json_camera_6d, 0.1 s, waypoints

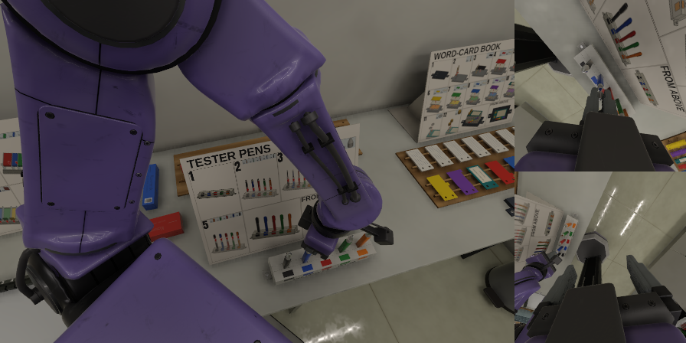R 346 82 254, 0 59 81, 81 48 -34, 94. L 119 155 524, -4 57 82, 50 -70 51, 11. Base. Head 36 54. Camera 671, 0 -59 -81
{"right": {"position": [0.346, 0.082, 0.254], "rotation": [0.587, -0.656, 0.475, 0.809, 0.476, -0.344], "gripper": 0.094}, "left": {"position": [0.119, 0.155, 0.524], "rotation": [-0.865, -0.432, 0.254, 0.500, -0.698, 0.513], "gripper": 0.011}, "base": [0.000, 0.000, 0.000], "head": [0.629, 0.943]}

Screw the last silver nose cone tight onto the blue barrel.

{"right": {"position": [0.346, 0.082, 0.255], "rotation": [0.587, -0.656, 0.475, 0.809, 0.476, -0.344], "gripper": 0.094}, "left": {"position": [0.119, 0.160, 0.532], "rotation": [-0.864, -0.437, 0.250, 0.501, -0.702, 0.506], "gripper": 0.000}, "base": [0.000, 0.000, 0.000], "head": [0.626, 0.941]}
